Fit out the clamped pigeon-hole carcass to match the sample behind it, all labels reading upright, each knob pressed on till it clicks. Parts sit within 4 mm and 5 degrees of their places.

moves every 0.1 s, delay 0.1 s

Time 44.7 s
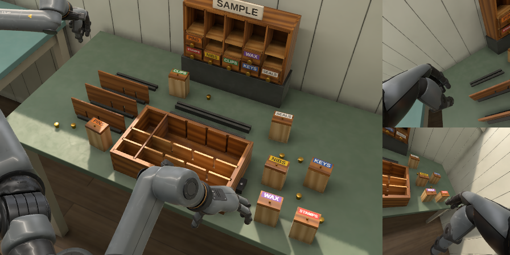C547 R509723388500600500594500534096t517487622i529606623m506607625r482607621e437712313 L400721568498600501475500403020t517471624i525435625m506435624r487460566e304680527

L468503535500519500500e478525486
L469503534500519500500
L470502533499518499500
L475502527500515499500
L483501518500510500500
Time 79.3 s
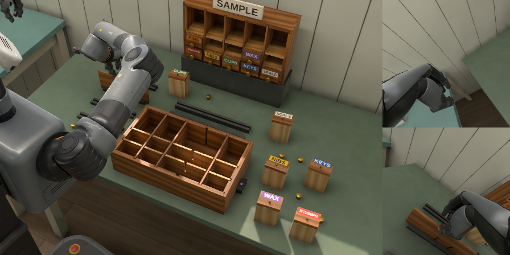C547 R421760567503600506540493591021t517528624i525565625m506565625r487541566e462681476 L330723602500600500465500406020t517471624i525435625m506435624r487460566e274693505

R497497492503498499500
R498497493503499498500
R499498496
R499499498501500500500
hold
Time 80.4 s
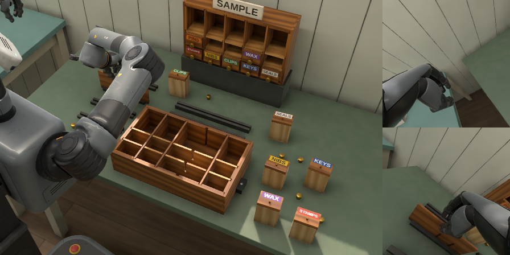C547 R419763564504599512538487592012t517532624i525560625m506561625r487541566e463679475 L330723602500600500465500406020t517471624i525435625m506435624r487460566e274693505

R500516500t500504500i499493499m500495500
R500509500t500504500i499494499m500495500
R500504500t500499500i500498499m500495500
Rt500506498i500496499m500498499
Rt501512496i499493498m500497498r500500497
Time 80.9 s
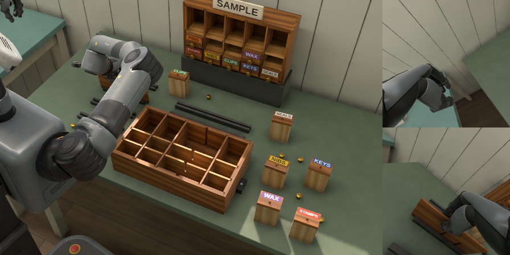C547 R419769564504599512538487592003t517535624i524554625m506554625r487541566e462683476 L330723602500600500465500406020t517471624i525435625m506435624r487460566e274693505

Rt502518494i499491497m500496497
Rr500500497
Ri499490496m500494497r500500497
Rr500500497
hold
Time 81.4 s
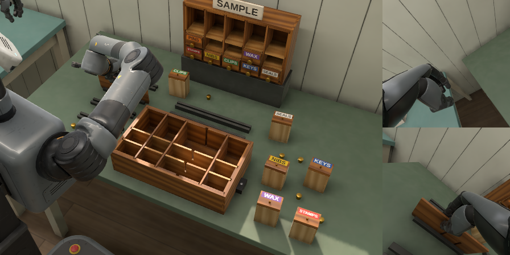C547 R419770564504599512538487592001t517536623i524554625m506554624r487541562e462683476 L330723602500600500465500406020t517471624i525435625m506435624r487460566e274693505

R501498500r500500497
R500488500
R502476499
R513467494500505500500r500501498
R526464488499511500500e511474484
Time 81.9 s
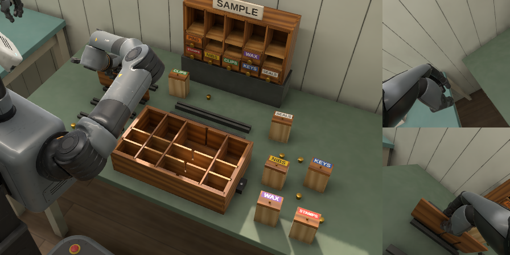C547 R420763564505599512539487591001t517536623i524553625m506554624r487541559e463680475 L330723602500600500465500406020t517471624i525435625m506435624r487460566e274693505

R536466483499515501500
R542470481499517501500r500501499
R544473480499519501500
R544474478499519500500
R542478474499519500500
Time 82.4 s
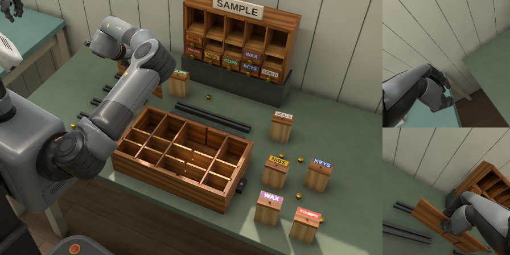C547 R441747555507599509564489576001t517536623i524553625m506554624r486542557e471669465 L330723602500600500465500406020t517471624i525435625m506435624r487460566e274693505

R538482471499519500500
R534488466499519501500
R531493463499519501500
R529498460499520500500
R527500458499520500500
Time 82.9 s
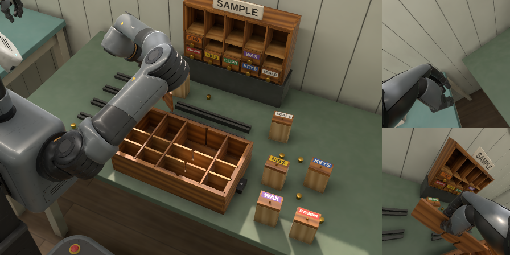C547 R460740538508599506586490550001t517536623i524553625m506554624r486542557e479663452 L330723602500600500465500406020t517471624i525435625m506435624r487460566e274693505

R526500457499519500500
R526500457499519501500e510494475
R526500457499520501500
R526500457499520500500
R526501457499519500500
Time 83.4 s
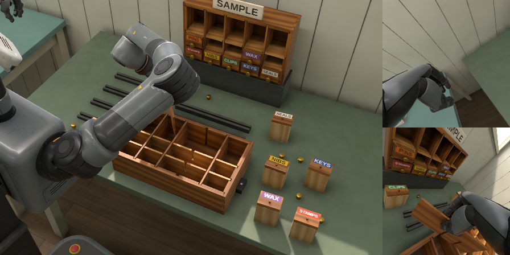C547 R475740515509600503598491516001t516536623i524553625m506554624r486542557e485660438 L330723602500600500465500406020t517471624i525435625m506435624r487460566e274693505

R526501457499519501500
R526500456499520501500
R527500456498520501500
R527500457498519500500
R525501459499518500500e504504470
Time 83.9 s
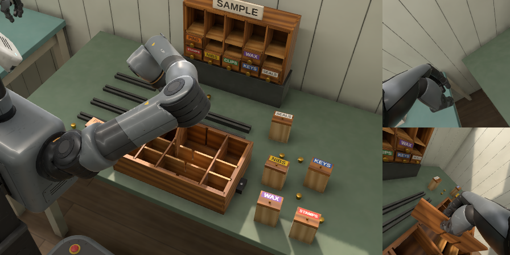C547 R487739494508600499598492484001t516536623i524553625m506554624r486542557e491662421 L330723602500600500465500406020t517471624i525435625m506435624r487460566e274693505

R520500467499515500500
R514500476499511500500
R507500488499506500500
hold
R500500500
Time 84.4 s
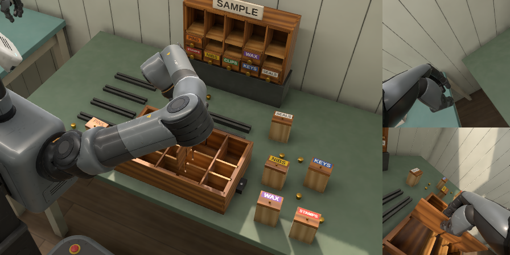C547 R497739479507600497592492462001t516536623i524553625m506554624r486542557e492664410 L330723602500600500465500406020t517471624i525435625m506435624r487460566e274693505

R500500500
R500501499t503517494i499490496
R502506498500502501500
R503512498499503501500
R502513499499503501500
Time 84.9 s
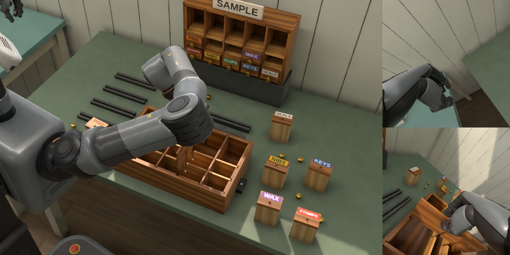C547 R497741479506600496591493460001t517536623i524553625m506554624r486542557e492664410 L330723602500600500465500406020t517471624i525435625m506435624r487460566e274693505

R500511500
R500510499
R500509499
hold
R500501500
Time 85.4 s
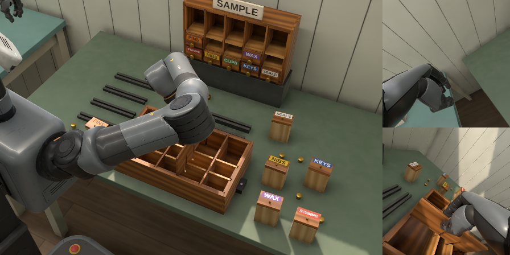C547 R497747479506600496591493459001t517536623i524553625m506554624r486542557e493666412 L330723602500600500465500406020t517471624i525435625m506435624r487460566e274693505

hold
hold
R499507500
R499515500
R500521500
R500524500
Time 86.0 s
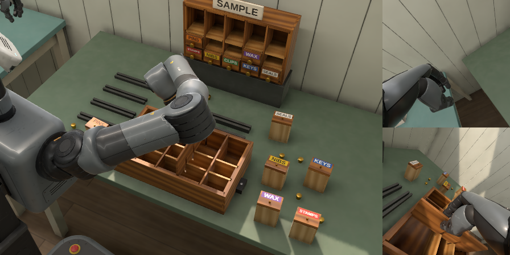C547 R497750479506600496591493459001t517536623i524553625m506554624r486542557e494667414 L330723602500600500465500406020t517471624i525435625m506435624r487460566e274693505

R500526499500499499500e501505513
R500526499
R500522500
R501518500t503513496i499492497m500496498
R500512500t501504499i500497499m500499499
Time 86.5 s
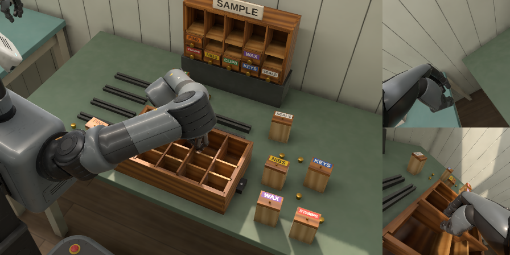C547 R497764479506600496591493459001t517536623i524553625m506554624r486542557e495670420 L330723602500600500465500406020t517471624i525435625m506435624r487460566e274693505

R500507499t500499500i500501500m500501500
R500503499t500499500i500501500m500501500
Rt500498500i500502500m500502500
Rt500498500i500502500m500503500
Rt500495500i501507500m500507500r500499501
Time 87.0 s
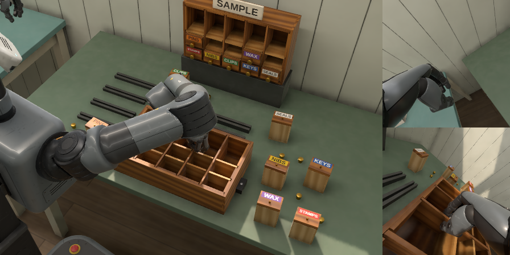C547 R497767479506600496591493459005t517534624i524555625m506555624r486542557e495672422 L330723602500600500465500406020t517471624i525435625m506435624r487460566e274693505

Rt500493500i501510500m500509500r500499505
Rt500495499r500498506
Rt500499499r500498506
R500498500t500501500r500499505
R500488500t500496500i500504499m500505500r500500504
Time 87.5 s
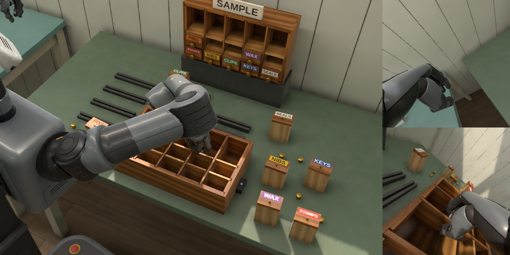C547 R497767479506600496591493459021t517528623i525565625m506565624r487540563e495672422 L330723602500600500465500406020t517471624i525435625m506435624r487460566e274693505

R501475500
R507462500t500496500
R515454501501499501500i500502500
R526455502501498501500
R537462502500497501500
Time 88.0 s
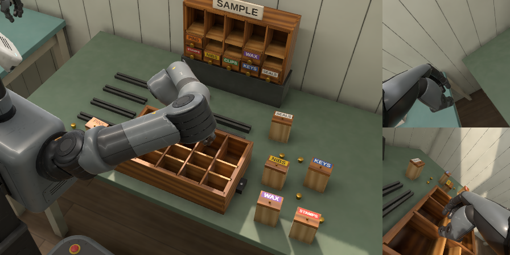C547 R500752479506600497591493460029t517524623i526569624m506570624r487540566e494668413 L330723602500600500465500406020t517471624i525435625m506435624r487460566e274693505

R546476503500495502500
R552488503500495502500e499501488
R556496503501495501500e500502495
R556500503501495500500
R555506502501495500500
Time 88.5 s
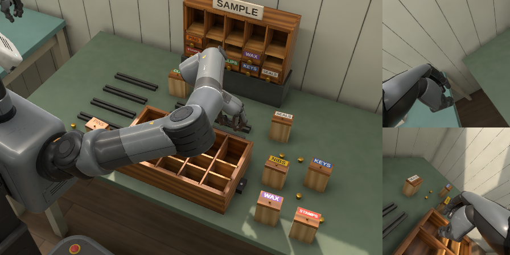C547 R522740481503600497594496466029t517524623i526570624m506570624r487540566e493668405 L330723602500600500465500406020t517471624i525435625m506435624r487460566e274693505

R554511503501494501500
R550521503501495501500
R545531503501496500500
R538540502501496499500
R533545502501496499500
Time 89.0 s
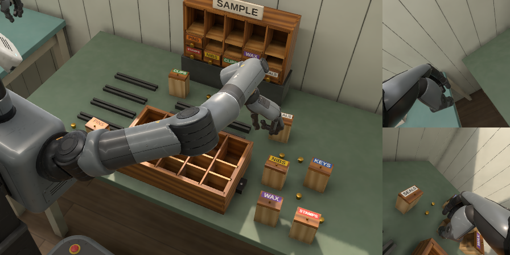C547 R552749484500600498597500476029t517524623i526570624m506570624r487540566e496673410 L330723602500600500465500406020t517471624i525435625m506435624r487460566e274693505

R530547502501497500500
R528546502501497500500
R522538501
R515527501501498499500
R507514501
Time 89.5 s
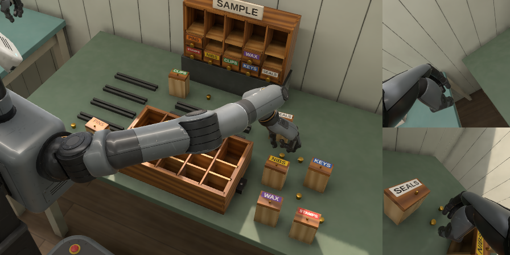C547 R567770485499600499598501481029t517524623i526570624m506570624r487540566e500686421 L330723602500600500465500406020t517471624i525435625m506435624r487460566e274693505

R501505501
hold
hold
hold
hold
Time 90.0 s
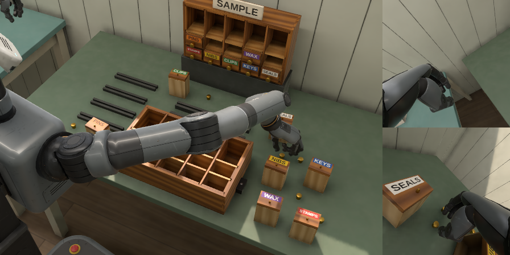C547 R570775485500600500598500482029t517524623i526570624m506570624r487540566e500688422 L330723602500600500465500406020t517471624i525435625m506435624r487460566e274693505

R499508504t500501500
R498515507t501508499i500497500m500497499r500500499
R498519506500500501500t500502500i500499500m500498500r500500501
R500517502t500504500i500496500m500496500
R500512500t500502501i500496500m500496501r500500501
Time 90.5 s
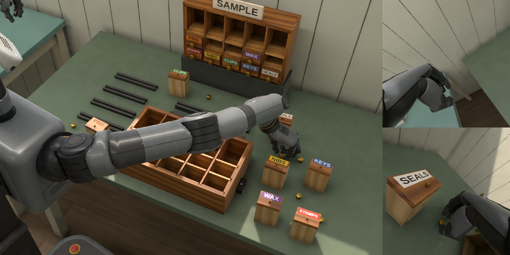C547 R569782487498600500598502482023t517528623i525568624m506568624r487540567e500691425 L330723602500600500465500406020t517471624i525435625m506435624r487460566e274693505

R500506499m500496500
Rt500503500i500496500m500495500
Rt500505500i500496500m500495500
Rt500505500i500496500m500495500
Rt500504500i500496500m500495500
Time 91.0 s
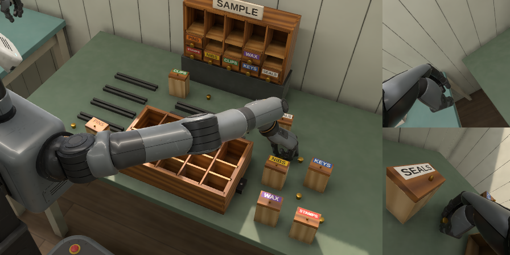C547 R569784487499600500598501482013t517532624i525562624m506561625r487540567e500693426 L330723602500600500465500406020t517471624i525435625m506435624r487460566e274693505

Rt500499500i500495500m500500499
Rt501510497i500496499m500496498r500500499
Rt502523491i499491496m500491495r500500497
Rt504531487i499488495m500487494
Rt503523491i499490496m500490496r500500497
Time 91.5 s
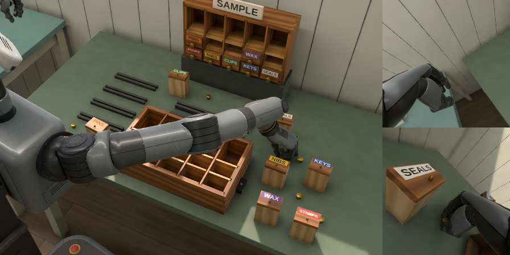C547 R569784487499600500598501482008t517535623i525560624m506559624r487540565e500693426 L330723602500600500465500406020t517471624i525435625m506435624r487460566e274693505

Ri499489496m500489495r500500497
R500498500r500500497
R501488498500501500500r500500497
R503475495e500485494
R508463487500504500500r500500497
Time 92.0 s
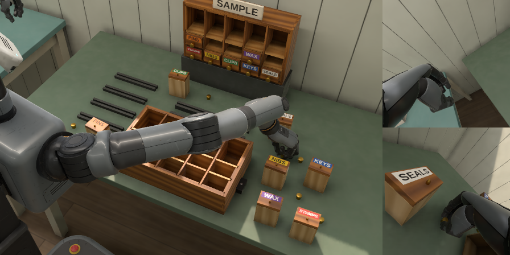C547 R570781487499600500598501481007t517536623i525560624m506559624r487540561e500692426 L330723602500600500465500406020t517471624i525435625m506435624r487460566e274693505

R514455479500506500500
R517453475500507500500
R518454474500507500500r500501498
R520460470500508501500t503523491i499488496m500488495
R524467464500510501500t502521492i499489496m500489495
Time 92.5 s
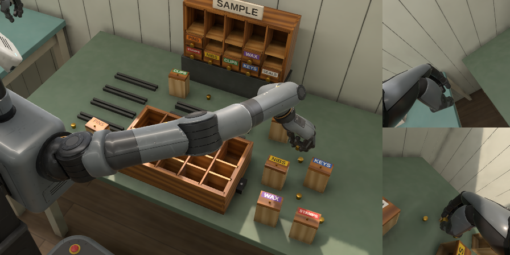C547 R578757475499600500596501470007t517536623i525560624m506559624r487541558e499683417 L330723602500600500465500406020t517471624i525435625m506435624r487460566e274693505

R528481458500511500500r500501499
R528494458500511499500r500502499
R520508470500508500500
R510516487500504500500
R503513496
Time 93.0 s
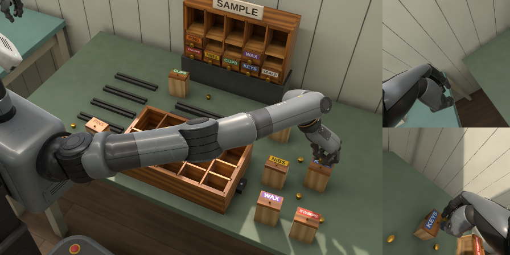C547 R591753457498600501589502455007t517536623i525560624m506559624r486543556e500684413 L330723602500600500465500406020t517471624i525435625m506435624r487460566e274693505

hold
hold
hold
R501503502
R502507503499500499500
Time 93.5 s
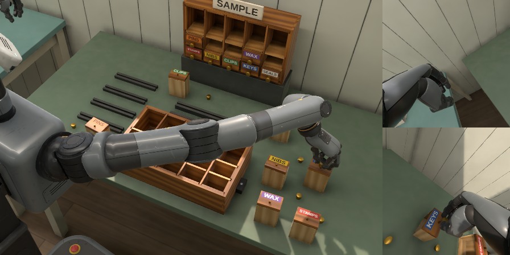C547 R591755456499600501589501454007t517536623i525560624m506559624r486543556e500686414 L330723602500600500465500406020t517471624i525435625m506435624r487460566e274693505

R502509503
R501510501
R500509500
R500509499
R500509500t503524490i499487495m500488494
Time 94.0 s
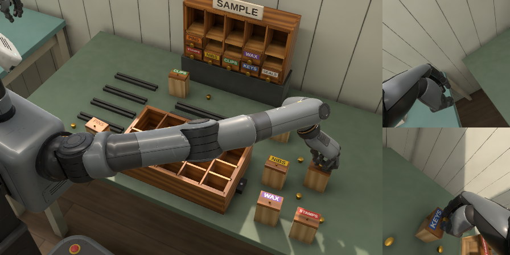C547 R592759457500600500589500454007t517535623i525560624m506559624r486543556e500688416 L330723602500600500465500406020t517471624i525435625m506435624r487460566e274693505

R500508500t504527488i499485494m500486494
Rt504530486i499484493m500485493
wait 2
R500496500
R499483499
R491468493t504527488i499486494m500486493
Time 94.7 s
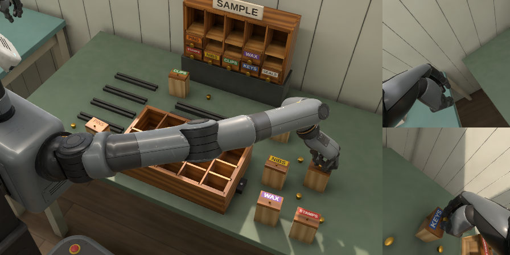C547 R591758457500600500589500454007t517536623i525559624m506559624r486543556e500688416 L330723602500600500465500406020t517471624i525435625m506435624r487460566e274693505

R479457486t503521492i499489496m500489495
R471455482501500501500t503522491i499488496e488471460
R468457481t503525489i499486495m500487494
R467461481t503528487i499484494m500486493
R466464482t503530486i499483493m500485492
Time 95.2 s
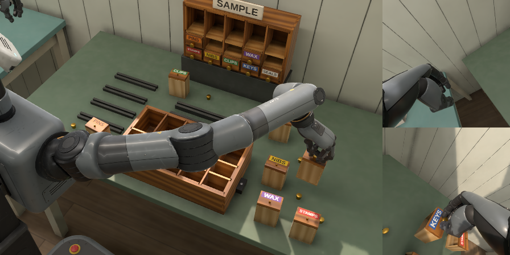C547 R581737450500600501589500454007t517536623i525560624m506559624r486543556e495675399 L330723602500600500465500406020t517471624i525435625m506435624r487460566e274693505

R459470484
R452477486
R448486491499499502500
R446493495
R445498498
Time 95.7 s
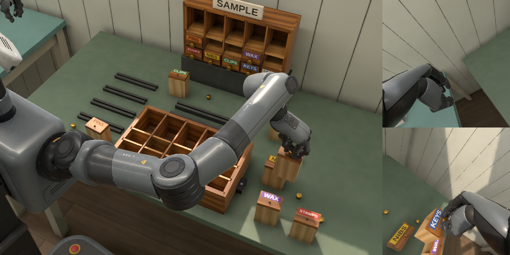C547 R558723442501600500589499455007t517536623i525560624m506559624r486543556e487677377 L330723602500600500465500406020t517471624i525435625m506435624r487460566e274693505

R444499500500500501500
R444499503e491512484
R444499505499499501500e494510490
R444500509e498506496
R445500512e501499501
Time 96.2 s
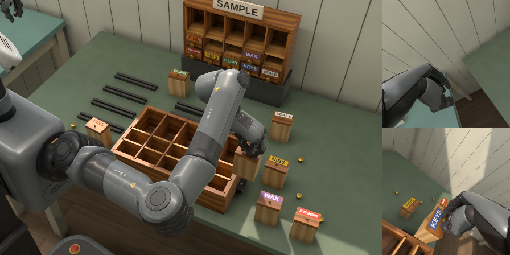C547 R529722442501600500590499456007t517536623i525559624m506559624r486543556e481684366 L330723602500600500465500406020t517471624i525435625m506435624r487460566e274693505

R445499514
R445500513500499501500
R447501513
R453505511
R471513507499500501500
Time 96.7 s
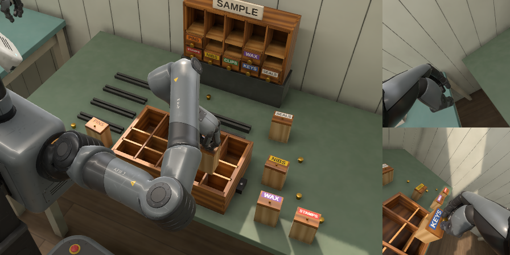C547 R500723447501600500590499457007t517536623i525559624m506559624r486543556e483681369 L330723602500600500465500406020t517471624i525435625m506435624r487460566e274693505

R489519503
R498514500
hold
R499500500
hold
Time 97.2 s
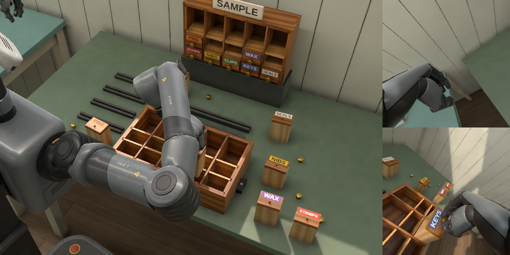C547 R492729449501600499590499457007t517536623i525559624m506559624r486543556e484679372 L331723602500600500465500406020t517471624i525435625m506435624r487460566e274693505

hold
hold
hold
R501501499499499498500
R502502499498499497500
